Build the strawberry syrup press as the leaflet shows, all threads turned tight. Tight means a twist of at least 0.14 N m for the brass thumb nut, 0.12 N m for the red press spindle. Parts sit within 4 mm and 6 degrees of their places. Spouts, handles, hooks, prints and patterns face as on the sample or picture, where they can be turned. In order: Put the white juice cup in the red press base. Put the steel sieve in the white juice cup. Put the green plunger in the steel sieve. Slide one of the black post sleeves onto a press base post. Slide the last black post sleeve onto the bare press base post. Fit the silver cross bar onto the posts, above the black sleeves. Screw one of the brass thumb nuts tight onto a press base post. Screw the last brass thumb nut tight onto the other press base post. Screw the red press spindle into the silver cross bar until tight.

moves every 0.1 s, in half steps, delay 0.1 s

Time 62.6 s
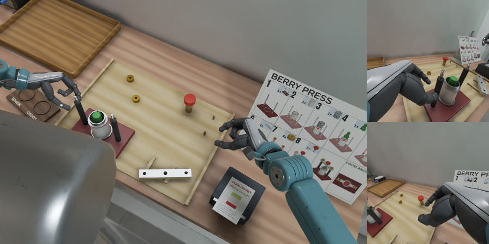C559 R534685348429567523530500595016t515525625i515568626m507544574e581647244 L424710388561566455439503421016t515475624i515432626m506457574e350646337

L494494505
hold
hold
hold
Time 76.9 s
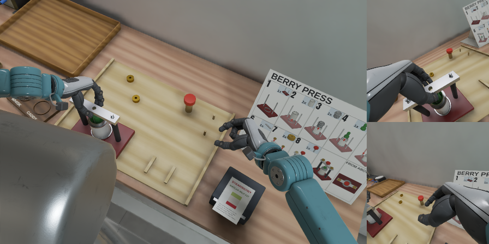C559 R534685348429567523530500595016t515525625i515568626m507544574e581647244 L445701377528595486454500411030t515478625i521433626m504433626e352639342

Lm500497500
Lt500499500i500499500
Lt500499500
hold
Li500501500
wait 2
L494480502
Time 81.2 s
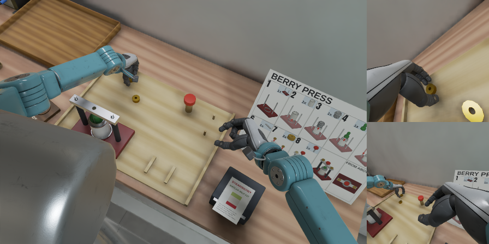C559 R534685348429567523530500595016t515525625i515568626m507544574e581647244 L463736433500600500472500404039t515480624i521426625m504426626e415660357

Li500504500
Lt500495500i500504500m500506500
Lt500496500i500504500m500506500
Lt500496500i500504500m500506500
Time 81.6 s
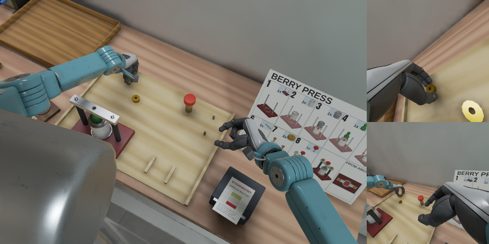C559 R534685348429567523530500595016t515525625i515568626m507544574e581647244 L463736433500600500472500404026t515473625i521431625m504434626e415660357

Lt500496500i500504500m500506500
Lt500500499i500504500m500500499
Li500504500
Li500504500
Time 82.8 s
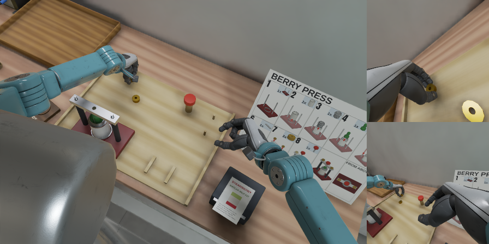C559 R534685348429567523530500595016t515525625i515568626m507544574e581647244 L463736434500600500472500404021t515472624i521437625m504436625e415660357

hold
Li499504499
L500490500
L500474500t501491498i499505499
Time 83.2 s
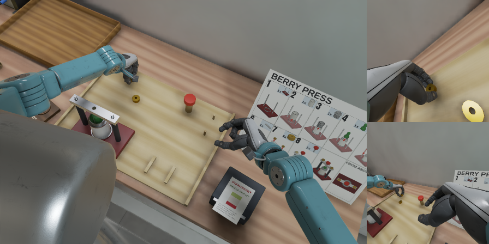C559 R534685348429567523530500595016t515525625i515568626m507544574e581647244 L463736433500600500472500404020t515472624i521437625m504436625e415660357

L496456495500494500500e456490512
L489440486500488500500e440488511
L482432474500480500500t500490497i500506498m500504498e434490506
L476428463500472500500
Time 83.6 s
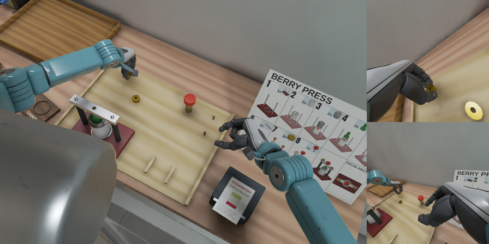C559 R534685348429567523530500595016t515525625i515568626m507544574e581647244 L462725432500600500478500402020t516472624i521437625m504436625e407658359

L471428454500466500500
L470424452499464498500t500490498
L469422451497464500500
L469422451498464501500
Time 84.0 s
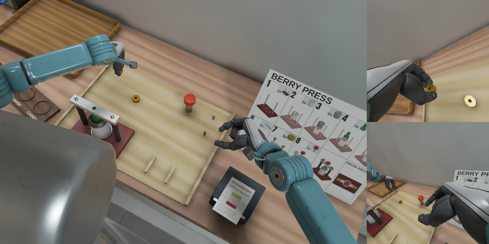C559 R534685348429566523530500595016t515525625i515568626m507544574e581647244 L456710422501600501502501400020t515472624i521437625m504437625e395657358

L466424447498464501500
L462430441498464501500e474484503
L457440432498464501500e472486499
L454454425498468501500
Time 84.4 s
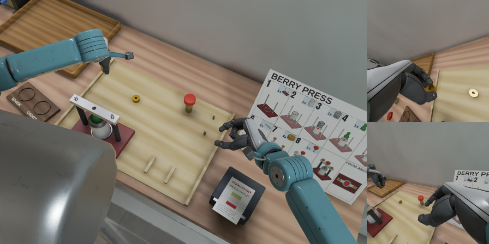C559 R534685348429566523530500595016t515525625i515568626m507544574e581647244 L448694411500600501528501404020t515472624i521437625m504437625e388654358

L451470421498472501500
L450484423497476500500
L454492429497480500500e460488491
L462498438497486502500e461460505
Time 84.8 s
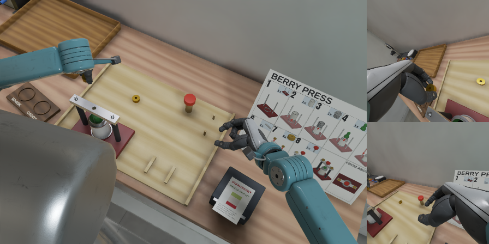C559 R534685348429566523530500595016t515525625i515568626m507544574e581647244 L438688395501600501546500411020t515472624i521437625m504437625e380654356

L470500452497490502500e469452509
L478502466497492500500e478462507
L486502478497494500500e487474505
L493502488e495488504
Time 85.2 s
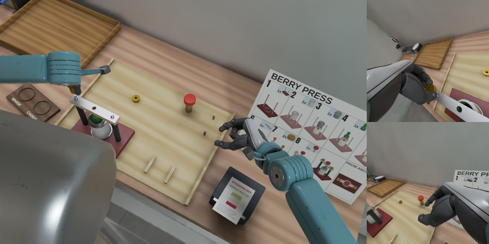C559 R534685348429567523530500595016t515525625i515568626m507544574e581648244 L432688385500600500553500415020t515472624i521437625m504437625e373645357

L496500495e498494501
hold
L500500500
hold
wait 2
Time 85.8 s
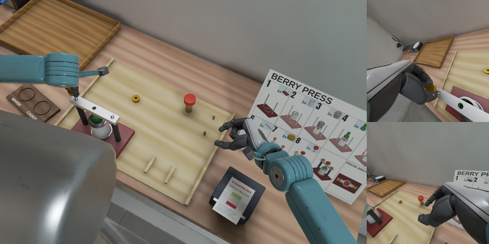C559 R534685348429567523530500595016t515525625i515568626m507544574e581647244 L431688384500600500553500415020t515472624i521437625m504437625e372644357

L500502500
L500506500
L500510500
L500512500
L500510500
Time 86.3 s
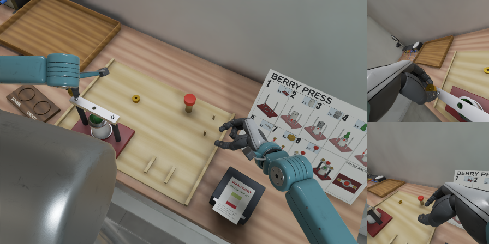C559 R534685348429567523530500595016t515525625i515568626m507544574e581647244 L431690384500600500553500415020t515472624i521437625m504437625e372645357

L500510500
L501510502
L503512500
L502512499
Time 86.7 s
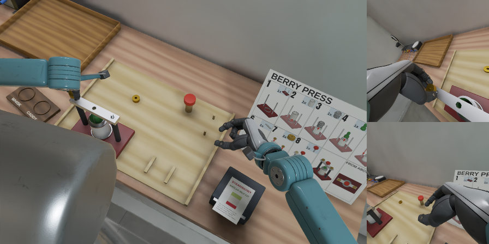C559 R534685348429567523530500595016t515525625i515568626m507544574e581647244 L431692384500600500553500415020t515472624i521437625m504437625e372646356

L500512500
L498510501
L500510500
L500510500
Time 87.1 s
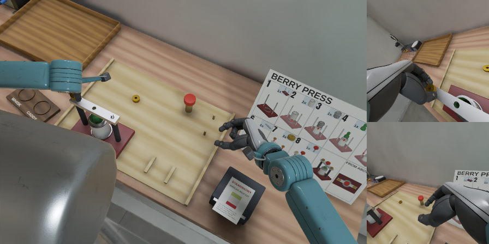C559 R534685348429567523530500595016t515525625i515568626m507544574e581647244 L432694384500600499553500415020t515472624i521437625m504437625e372646356

L500510500
L500506500
L500504500
hold
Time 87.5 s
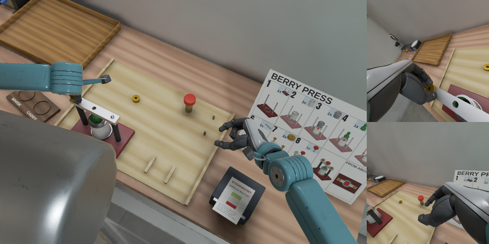C559 R534685348429567523530500595016t515525625i515568626m507544574e581647244 L432696384500600500553500415020t515472624i521438625m504437625e372647356

hold
L500500500
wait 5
L502500499500520500500t501488497m501504499
L502500499500544500500
L502502499500566500500i499506498
